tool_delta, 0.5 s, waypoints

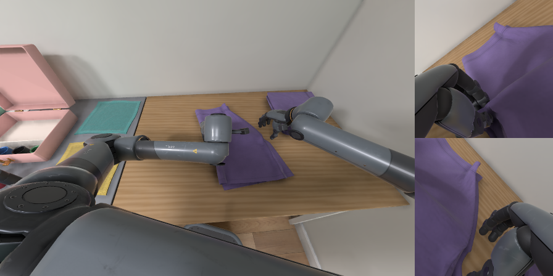R 271 471 411, 0 100 1, -33 -1 95, 60, tips 17 8 123, 27 85 125, 6 85 125, -16 85 121. L 20 468 356, 0 100 1, 23 1 -97, 2, tips 16 -40 122, 24 -58 125, 6 -59 125, -13 -52 121. Base. Head 14 52. Camera 519, 0 79 61, 100 0 0

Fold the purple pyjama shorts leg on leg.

R511497509494499485493t500505501i500498500m500499500r500497500 L500500500500500500498t506467482i498522490m500513494r500500499 B500500500 E500500
